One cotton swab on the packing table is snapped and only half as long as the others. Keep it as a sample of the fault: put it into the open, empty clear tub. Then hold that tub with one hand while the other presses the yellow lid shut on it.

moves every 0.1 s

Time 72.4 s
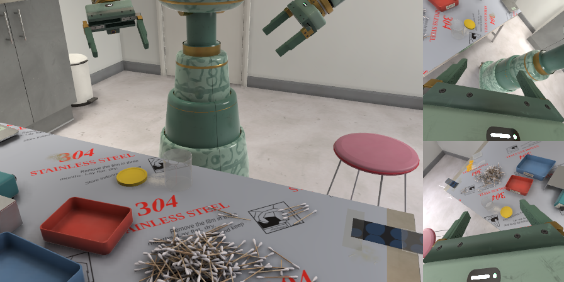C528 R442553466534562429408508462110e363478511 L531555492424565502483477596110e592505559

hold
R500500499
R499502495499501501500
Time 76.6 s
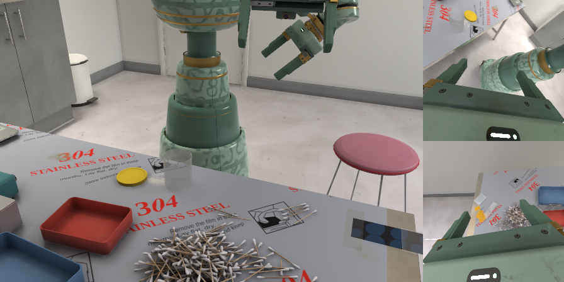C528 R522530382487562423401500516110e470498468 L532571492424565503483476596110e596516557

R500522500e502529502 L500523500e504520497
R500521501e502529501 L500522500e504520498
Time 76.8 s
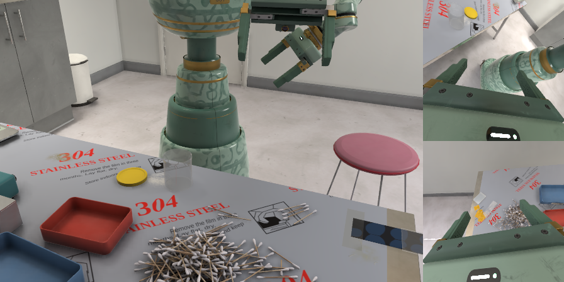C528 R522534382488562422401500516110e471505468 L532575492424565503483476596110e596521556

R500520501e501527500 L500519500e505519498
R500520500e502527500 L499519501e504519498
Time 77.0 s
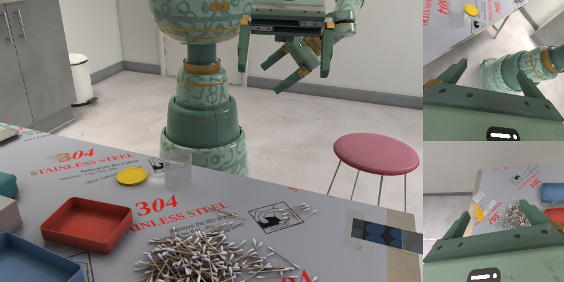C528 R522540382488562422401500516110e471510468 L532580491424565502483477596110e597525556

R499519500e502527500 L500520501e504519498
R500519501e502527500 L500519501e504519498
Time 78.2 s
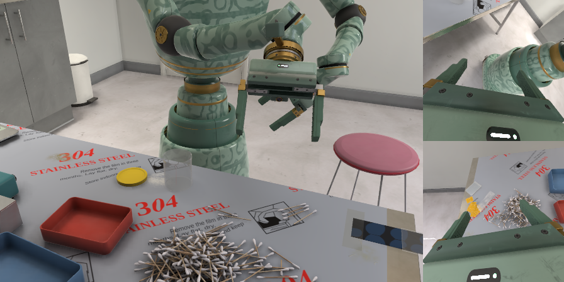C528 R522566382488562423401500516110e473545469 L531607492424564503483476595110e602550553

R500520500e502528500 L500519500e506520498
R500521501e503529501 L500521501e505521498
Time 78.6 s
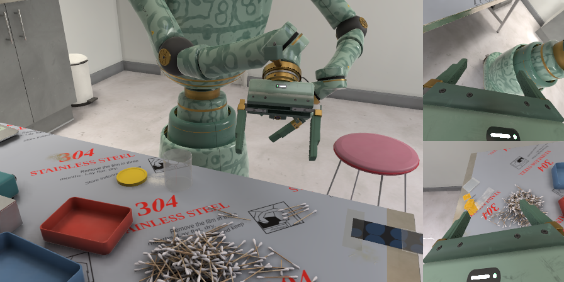C528 R522575382488562423401500515110e474558469 L531615492424564503483476596110e604558552

R500520500e504527500 L500521500e505520497
R500520500e504527501 L500521500e505520497
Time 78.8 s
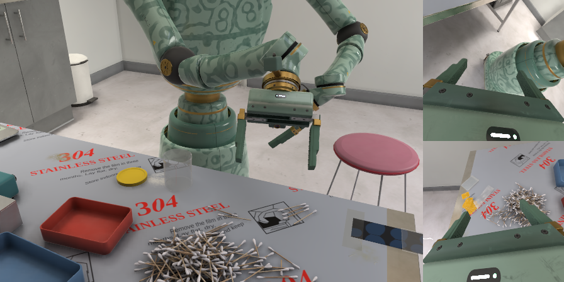C528 R522580382488562423401500515110e475563469 L531620492424564503483476596110e606563552

R499520501e504528502 L500520500e505520497
R499520501e504528502 L499520500e505521497
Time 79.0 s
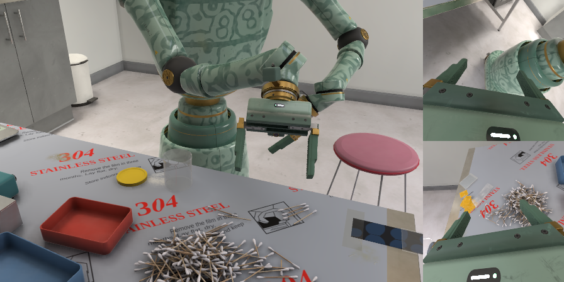C528 R522584382488563423401500515110e475569470 L532624492424564503483476595110e607567551

R500519500e504527501 L499520500e505521497
R500520500e505527501 L500521501e505521497
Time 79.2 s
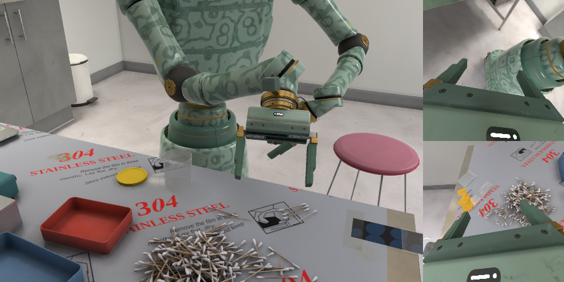C528 R522588382488562423401500515110e476575470 L531629492424564503483476595110e608571550

R500520500e505527502 L500520501e506520497
R500519501e506527502 L500519500e506520497
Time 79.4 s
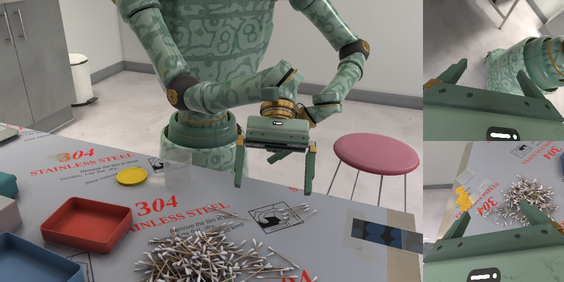C528 R522593382488562423401500515110e477581470 L531633492424564503483475595110e609576550

R500519501e506527503 L500520500e505520497
R499520501e506527503 L500521500e505520497
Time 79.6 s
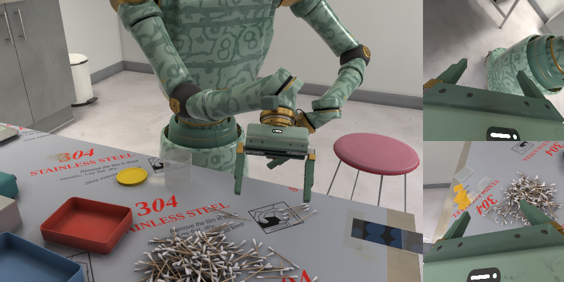C528 R522597382488562423401500515110e479587471 L531637492424564503483476596110e610580549

R499519500e507526504 L500520500e506520496
R500517500e508525504 L500517500499500500500e507519496
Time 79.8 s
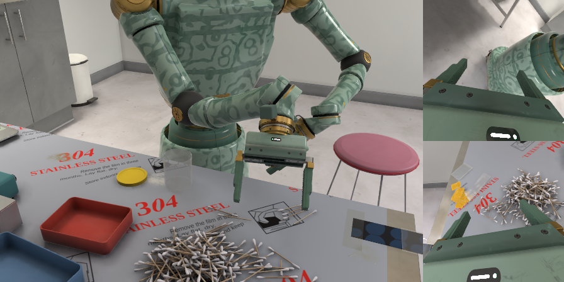C528 R522601382488562423401500515110e480592472 L531641492424564503483476596110e611584548

R500513500499501500500e509524503 L500514500e508518497
R500508501e508518503 L499510500e506513497
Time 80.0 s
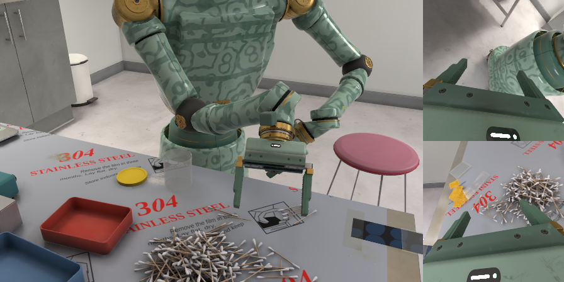C528 R522604382487562423401500516110e482597473 L532644492424564503483476596110e613588548

R500505501e507510505 L500507500e504507497
Re505503505 Le502502498
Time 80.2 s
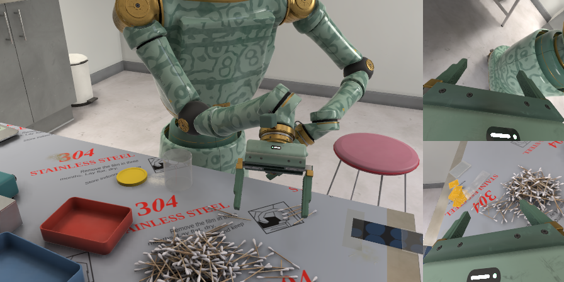C528 R522604382487562422401500516110e483600473 L532645491424564502483476596110e614589547

R499500501
hold
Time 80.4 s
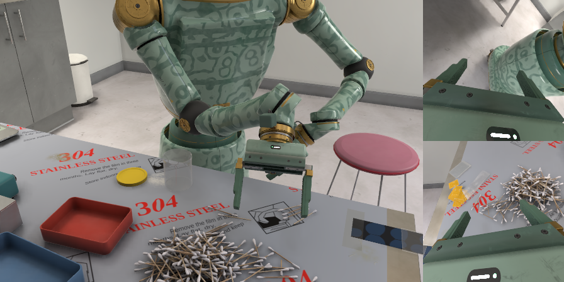C528 R522604382487562422401500516110e484600474 L532645492424564502483476596110e614589547

hold
R502505498500500500471
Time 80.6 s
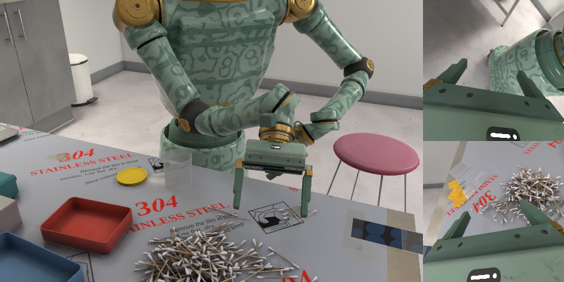C528 R522604382487562422401500516109e484600474 L532645492424564503483476596110e614589547

R504511496500499500460e493501492
R508519492500499500460e486501483
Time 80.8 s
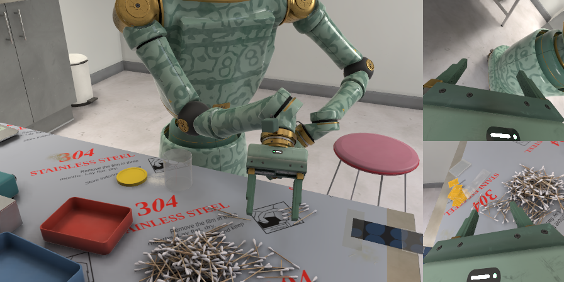C528 R523606381487562422401500516070e483600473 L532645492423564503483476596110e614589547

R510525490500500500474e485499478
R510528489e491496482
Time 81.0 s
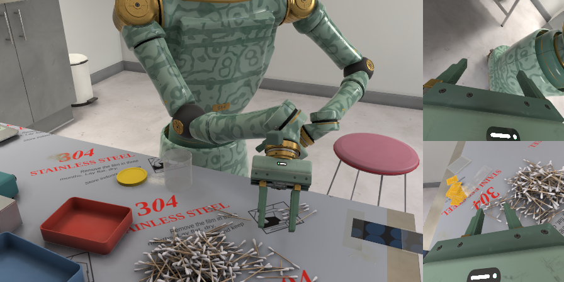C528 R526613378487562422401499516044e480600468 L532645492423564503483476596110e614590547

R510526489
R508519492500499499500
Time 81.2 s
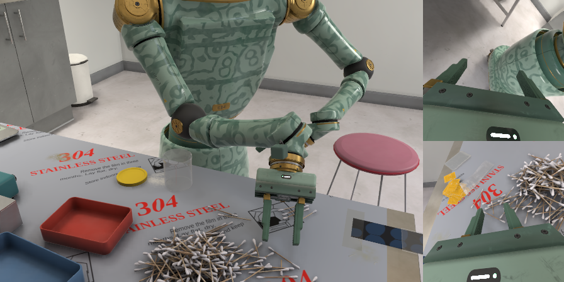C528 R527618376487562422401499516044e480598465 L532645492424564503483476596110e614589547

R506513496
R503507498
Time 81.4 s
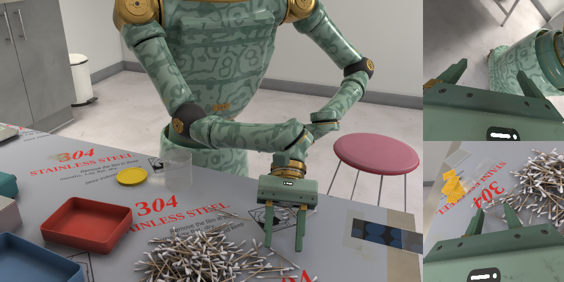C528 R528620375488562422401500516044e480598465 L532645492424564503483476596110e614589547

hold
hold
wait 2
